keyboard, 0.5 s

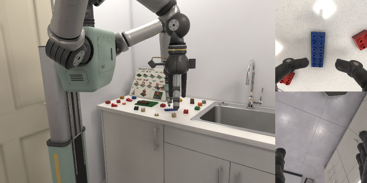R 126 175 661, 0 100 0, 21 0 98, 126, tips 0 -75 145, 23 74 147, 0 74 147, -23 74 147. L 218 410 1437, 1 100 0, -8 0 100, 42, tips 0 32 130, 23 -102 130, 0 -27 130, -23 -102 130. Base. Camera 468, -1 22 98, 100 3 0

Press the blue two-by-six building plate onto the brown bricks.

L> d8 f6 s7 q1 z2
